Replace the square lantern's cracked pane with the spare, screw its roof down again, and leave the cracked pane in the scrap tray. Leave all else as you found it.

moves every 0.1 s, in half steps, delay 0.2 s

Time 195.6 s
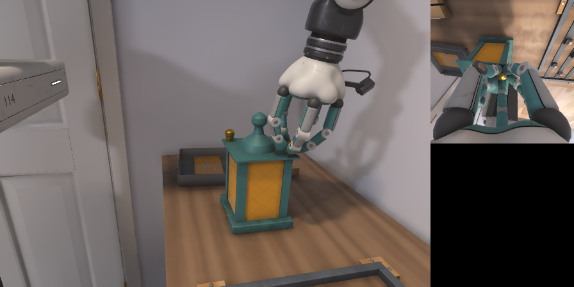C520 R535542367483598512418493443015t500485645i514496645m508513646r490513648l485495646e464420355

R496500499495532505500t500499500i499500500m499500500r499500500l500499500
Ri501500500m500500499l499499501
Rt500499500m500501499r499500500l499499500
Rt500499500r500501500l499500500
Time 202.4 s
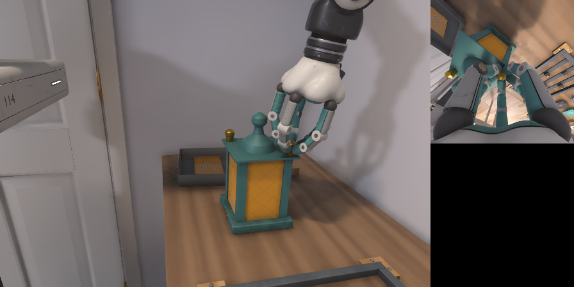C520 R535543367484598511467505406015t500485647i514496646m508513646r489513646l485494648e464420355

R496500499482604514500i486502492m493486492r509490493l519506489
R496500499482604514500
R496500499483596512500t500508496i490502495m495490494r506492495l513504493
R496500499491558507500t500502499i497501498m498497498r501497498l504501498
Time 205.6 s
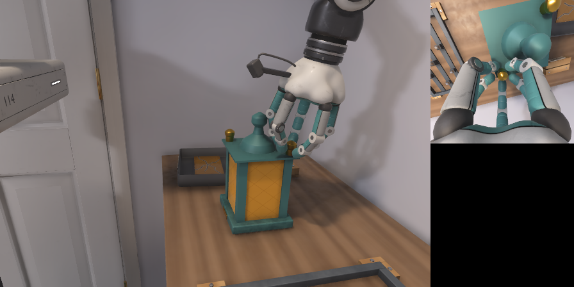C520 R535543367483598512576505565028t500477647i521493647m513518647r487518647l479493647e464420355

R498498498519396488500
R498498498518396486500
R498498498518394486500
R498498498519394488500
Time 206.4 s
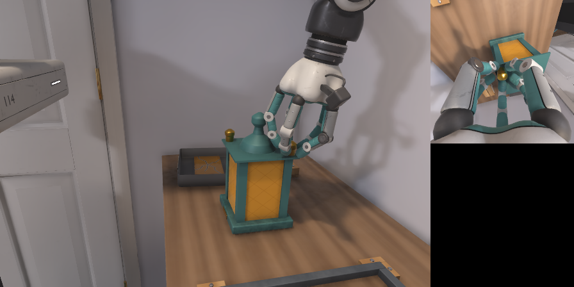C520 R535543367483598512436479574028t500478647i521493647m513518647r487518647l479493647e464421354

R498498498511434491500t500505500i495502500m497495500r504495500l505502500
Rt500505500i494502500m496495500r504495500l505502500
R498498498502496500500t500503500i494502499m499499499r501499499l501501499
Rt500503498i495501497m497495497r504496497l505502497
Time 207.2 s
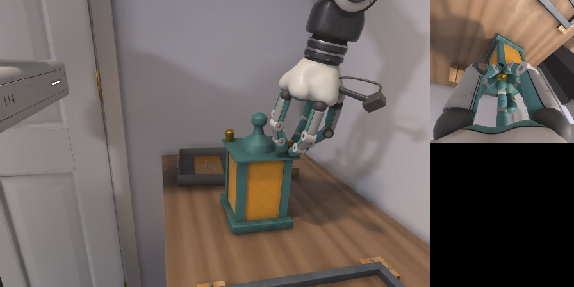C520 R535543367482598512405480525016t500484646i515495646m509512647r490513647l484495646e464421355

R498496498483600512500t500510495r509487491
R498496498481604512500
R498496498481604512500i485506491m489488491l515505492
R498496498481604512500
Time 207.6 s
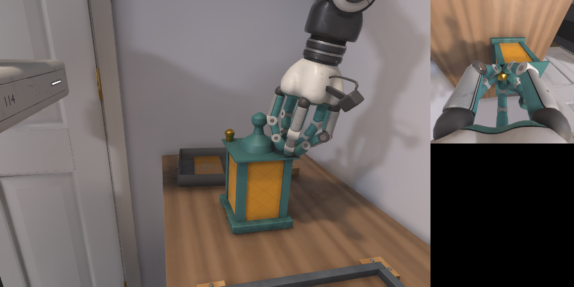C520 R535543367483598512443480580015t500484646i515495647m510512647r491513646l485495646e464420355

R498496496481606512500
R498496496482606514500i485507490r507486492l514503492
R498496498482604514500
R498496498482604514500
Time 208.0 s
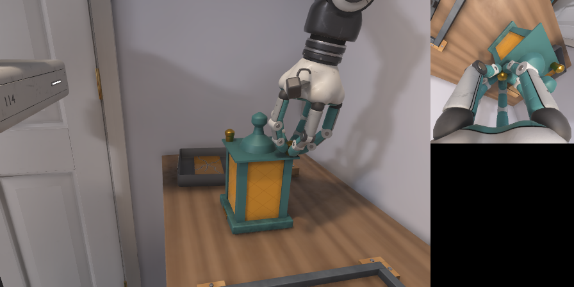C520 R535543367484598512508489599015t500484646i515494647m510512647r492513646l485495646e464420355

R498498496482604514500t500511494m488489491r506487493
R498498496482606514500
R498498496482606514500
R498498496482604514500
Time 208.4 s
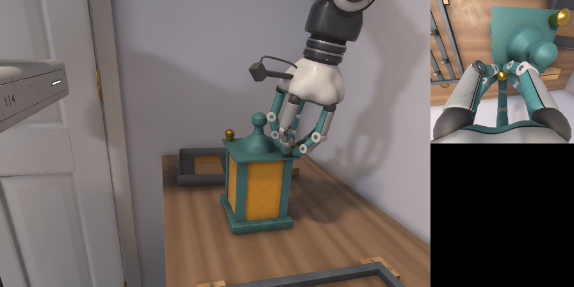C520 R535543367483598512576505565015t500484647i515495647m510511647r492513646l485495646e464420355

R496498497482604514500
R496498497482604514500
R496498497482604514500
R496498497482604514500
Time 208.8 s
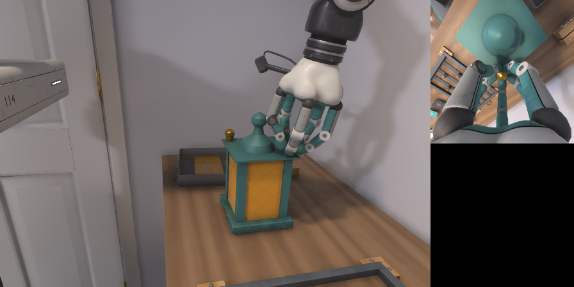C520 R535543367484598512598518492015t500483647i515495647m509511646r491512646l485494646e464420354

R496498499482606514500
R496498499482606514500t500512493m490490492r507488493l515505492
R496500499482604514500
R496500499482604514500
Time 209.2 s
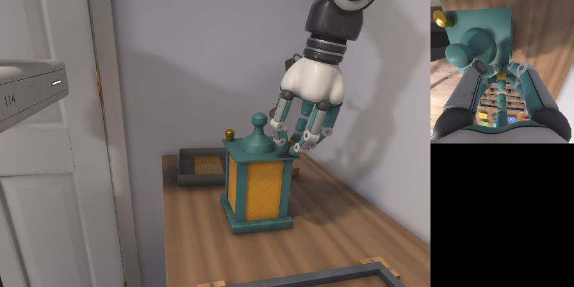C520 R535543367484598512561520423015t500483647i514496646m508512646r489512646l484493647e464420355

R494498497482604514500i486503492m493489493r510489492l516506490
R494498499482604514500
R494500499484606514500i487502493m494488493l516507490
R496500499484606514500
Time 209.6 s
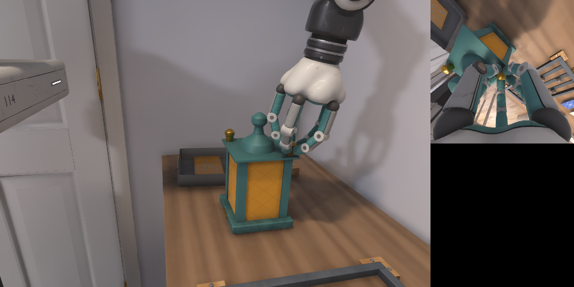C520 R535543367483598512478508403015t500484646i514497645m507513646r489512647l484493647e464420355

R496500499482604514500
R496500499482604514500
R496500500482604514500i487501493m493487492r510487491
R496500499485582512500t500505498i493501497m496493497r505493496l509503496
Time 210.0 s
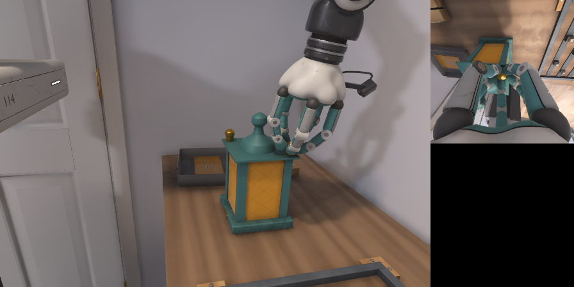C520 R535543367483598512416492447015t500485645i514497645m508513646r489513647l484494647e464420354

R496500499493542507500t500499500i499500500m499500500r500499500l500499500
Ri500500499m500500499r499500500l499499500
Rt500499500i500500499m500500499l499499500
Rt500499500i500500499m500501499r499500499l499500500
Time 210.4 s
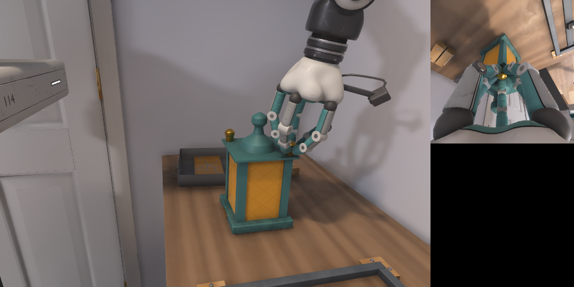C520 R535543367483598512403485483017t500484646i515497646m509514647r489514648l483494647e464420354

Rt500499500i501500500r499501499l499500500
Rt500496499i504499500m502503499r497503499l496499499
R498500500500496500500t500496500m502503500r498503500l497499500
R498498500505466495500i503499500
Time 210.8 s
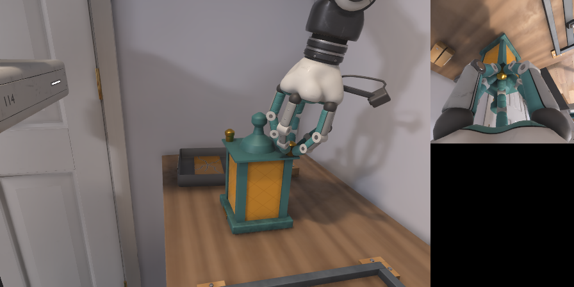C520 R535543367483598512403485482020t500482646i516496645m509515646r488514647l482494647e464420354

R500498498515426490500m502502500r499502500
R498498498519402488500i501499501m502501500r500501500l499500500
R498498498519398488500i501498501
R498498498519398488500r501501499
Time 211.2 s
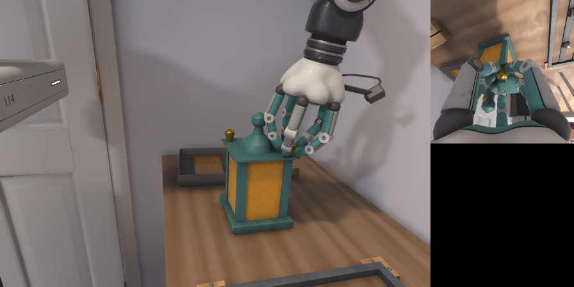C520 R535543367483598512420493440027t500479646i519495645m512518646r486517647l479493647e464421355

R500498498519398488500t500500501i501499501r501500500
R498498498519398488500
R498498498519398488500
R498498498519398488500
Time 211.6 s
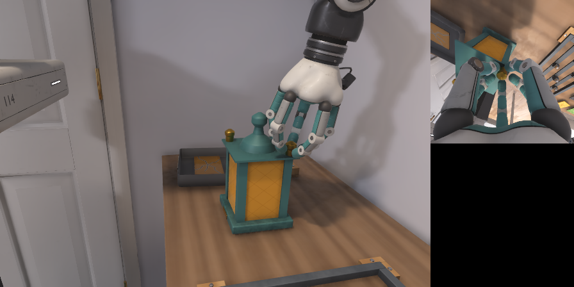C520 R535543367483598512484509402028t500478647i521493647m512518646r487518647l479493647e464421355

R500498498519398488500
R498498498519398488500
R498498498519398488500
R498498498519398488500
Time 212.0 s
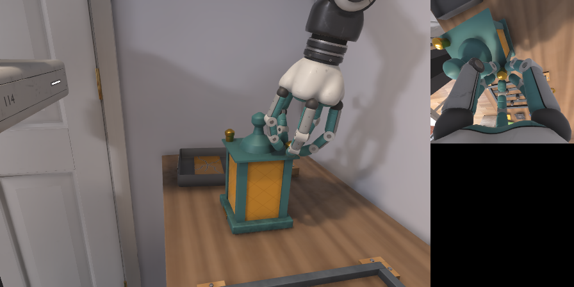C520 R535543367483598512549519415027t500478647i521493647m512518646r487517647l479493647e464421355

R498498500519398488500t500502500i499501500r501499500l502501500
R498500500519398488500t500505500i495502500m498497501r503496500l505502500
R498498498519400488500t500506500r504496500l506502500
R500498498511432491500t500506499i494502499m498496500r504495499l506502499
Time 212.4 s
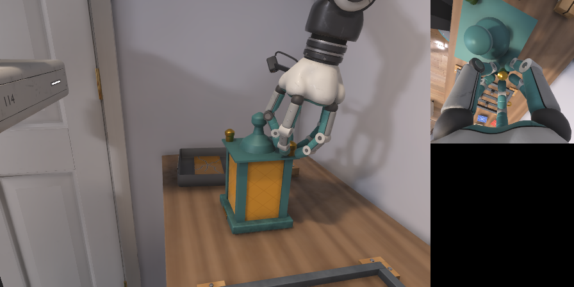C520 R535543367483598512595520475026t500479647i520494647m512518646r487517647l479493647e464420355

R500498498503472496500t500506499i494502499m497495499r504495499l506502499
Rt500501499i499500499m497495499r501499499
Rt500503498i496501498m498497498r503497498l504501498
R498500498500504500500t500507496i491503494m495493495r506492494l509503494
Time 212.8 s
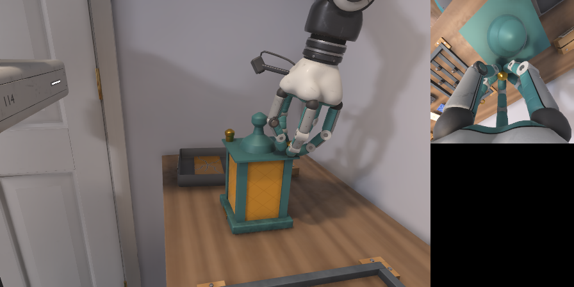C520 R535543367483598512598515516018t500484647i516495647m510514647r490513648l484495648e464420355

R498498498495534505500t500511494i485505492m492489492r509488492l514505491
R498498498487574510500t500512494i484505491m491488492r510487491l516505491
R498498498483596512500m491488491
R498496498483602510500m491488492
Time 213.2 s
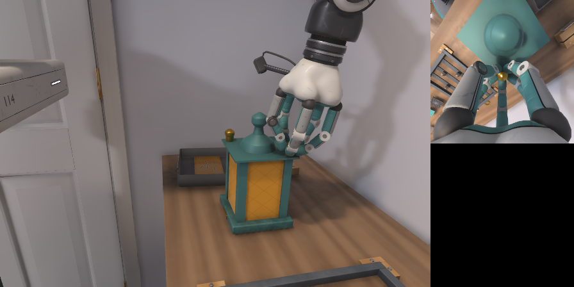C520 R535543367483598512598518498016t500485646i515495646m510513646r491513646l485495647e464421355

R498496498481602510500
R498496498481602512500r509487491l516504490
R500496498481604512500
R498498496481604512500
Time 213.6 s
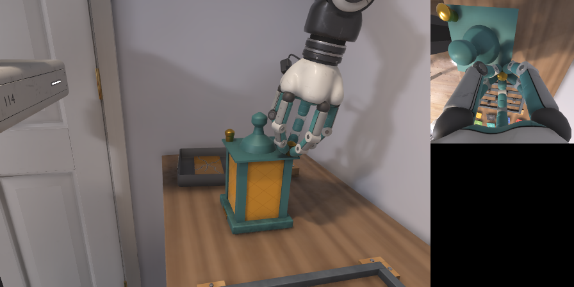C520 R535543367483598512568520429016t500485647i515495646m510513646r491513647l485495647e464420355

R498498496481602512500i487505493m492489493r509486491
R498498496484602514500
R498498496484602514500
R498498498482602514500
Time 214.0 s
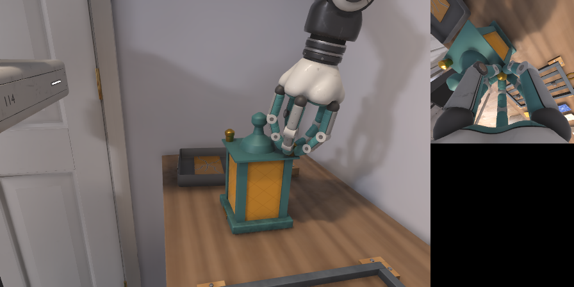C520 R535543367483598512488510401016t500485647i514495646m509513646r490513647l485495647e464420354

R498498498480602515500
R496500497481602512500
R496500497481602512500
R496500497484600514500t500509495i490504495m492490493r508487491l515503491
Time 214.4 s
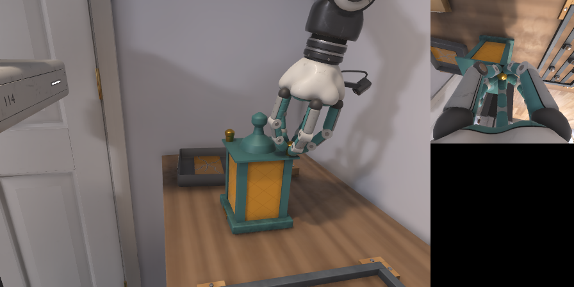C520 R535543367483598512429496429015t500485646i514495645m509513646r490513647l485496647e464420355

R496500497489568511500t500504498i496502498m496496498r503494497l506501497
R496500497495530505500t500499500i500501500m499500500r499500500l500499500
Ri500501500m500501500r499500500l499499500
Rt500499500i501501500r499500500
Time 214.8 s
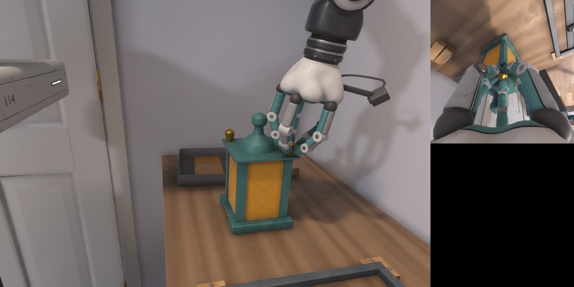C520 R535543367484598512403486481016t500485646i515494646m510513647r491514647l485496647e464420354

Rm500502499r499500499l500499499
Rt500498499i502500499m501503499r498502499l499499499
Rt500494499i507499499m503505500r496505499l494497499
Rt500492500i509498500m504505501l493497500
Rt500494500i507498501m503503501
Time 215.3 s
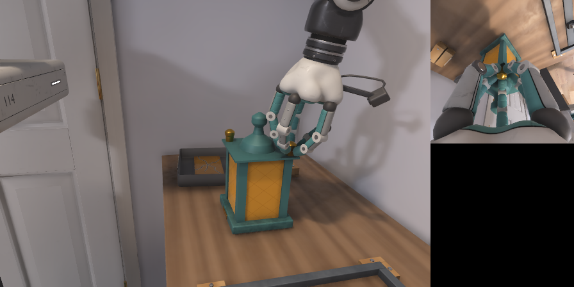C520 R535543367483598512403486483020t500482647i516494646m511515646r489515647l482495647e464420354

Rt500498500i502499501l498499500
R500496500
R502486498t500501500l501500500
R501476496
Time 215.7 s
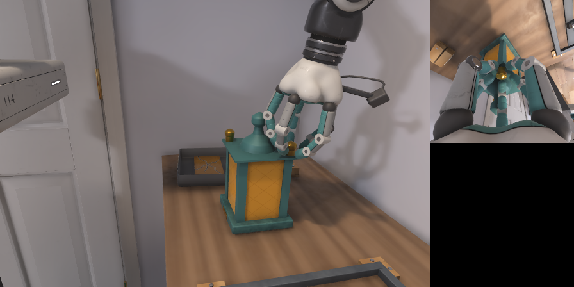C520 R535543367483598512403485482032t500475646i524492646m514519647r486519647l476492647e464420354

R503470494
R503468496
R505462495
R505454493
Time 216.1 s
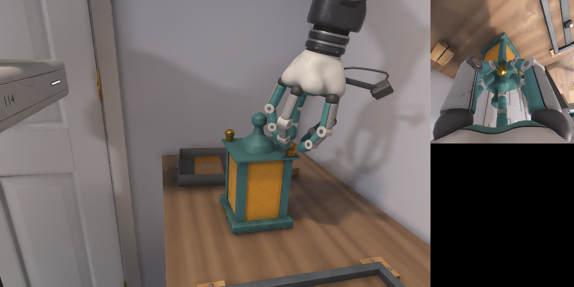C520 R535539366483598512403485482032t500476646i523493646m514519647r486520647l477492647e463419354

R503434494500498500500
R494416497500494496500t500498500i502499500m501502500r499501500l498499500
R463416511497484490500t500494500i505498500m503505500r497504500l495498500
R431428527492476485500t500491500i509497500m505508500r495507500l492497500
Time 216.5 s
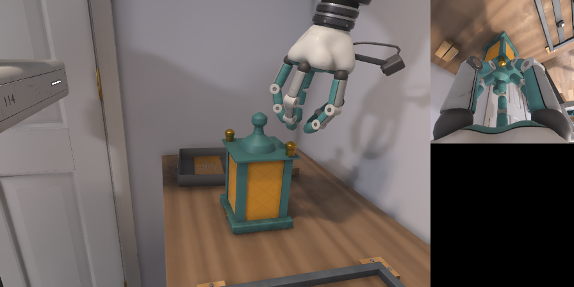C520 R537529366483598512403486482032t500476646i523493646m514519647r486520647l477492647e459416354

R414440537490472481500t500490500i511497500m507509500r494509500l490497500
R414448537490470483500t500489500i511496500m507510500r493510500l489497500
R429460529492476487500t500489500i511496500m507510500r493510500l488497500
R450472520495482491500t500489500i511496500m507510500r493510500l488496500
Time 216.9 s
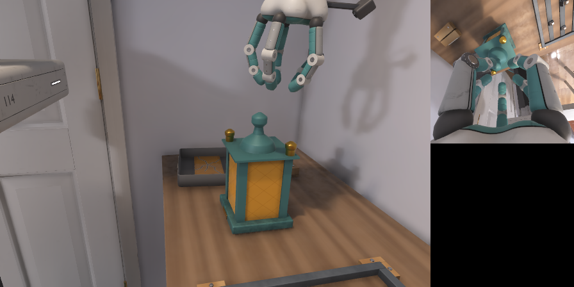C520 R523512371494600504406496465051t500466646i532490646m520527647r480527647l469490647e434401356

R475486509t500489500i512497500m507510500r493510500l488496500
Rt500489500i512497500m507509500r493510500l489496500
Rt500489500i512496500m507509500r493510500l489496500
R500498498500500500500t500489500i511496500m507510500r493510500l489496500
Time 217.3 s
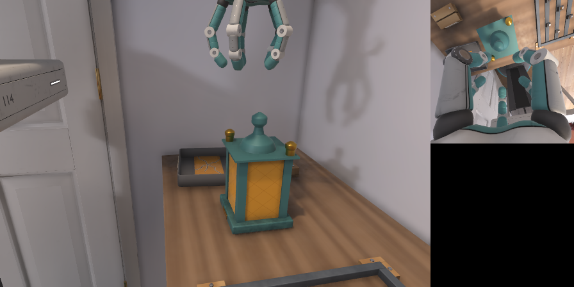C520 R514507375500600500411500455076t500454646i543486646m527537647r473537647l456486647e425398356

Rt500488500i511496500m507510500r493509500l488496500
Rt500488500i511496500m507510500r493509500l488496500
Rt500489500i511496500m507510500r493509500l489496500
Rt500489500i511496500m507510500r493510500l489497500
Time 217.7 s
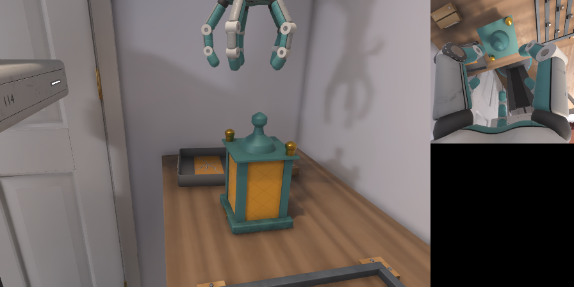C520 R514507375500600500411500455104t500440646i557482646m535548647r465549647l443481647e425398356

Rt500489500i511497500m507509499r493510499l489497499
Rt500489500i511497500m507509499r493510499l489497499
Rt500491501i511497500m507509500r493509500l489496500
Rt500489500i511496500m507510500r493509500l489496500
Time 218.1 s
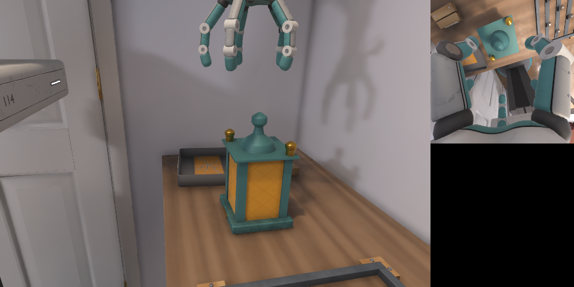C520 R514507375500600500411500455133t500425647i570477647m543560647r456560647l430477647e426398356

Rt500494500i508497500m505507500r495507500l492497500
Rt500494499
Rt500498500
hold
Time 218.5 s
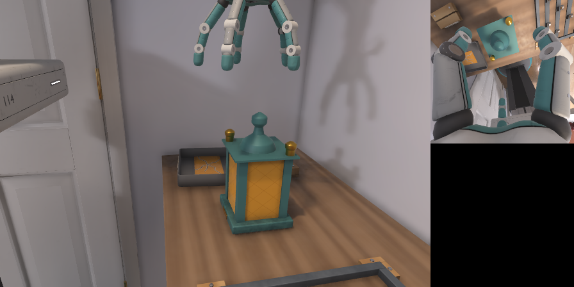C520 R514507375500600500411500455158t500412647i584473646m552572647r448572646l416473647e426398356

hold
hold
hold
hold
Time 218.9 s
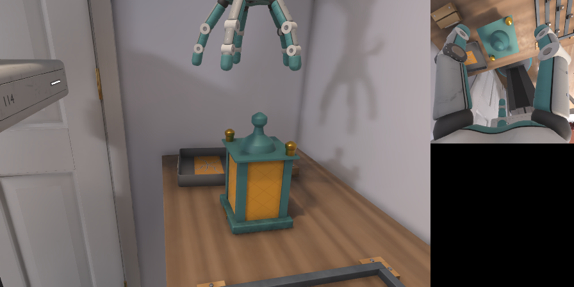C520 R514507375500600500411500455158t500410647i585472647m553573646r447573646l414472646e426398356

hold
hold
hold
hold
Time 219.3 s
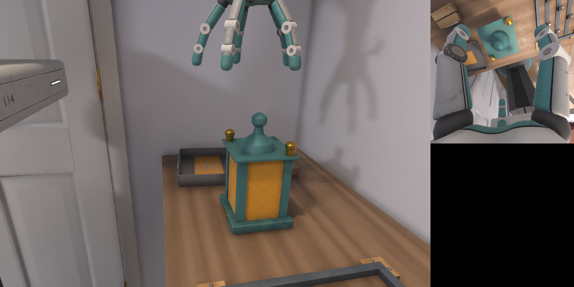C520 R514507375500600500411500455158t500410647i585472647m553573646r447573646l414472646e426398356

hold
hold
hold
hold
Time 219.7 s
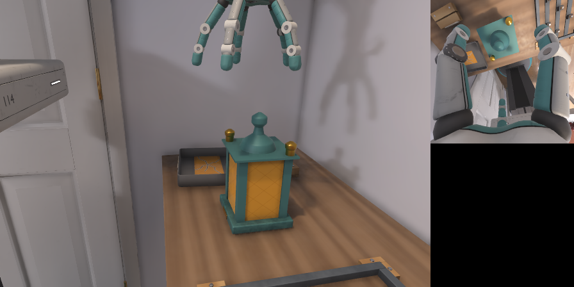C520 R514507375500600500411500455158t500410647i585472647m553573646r447573646l414472646e426398356

done
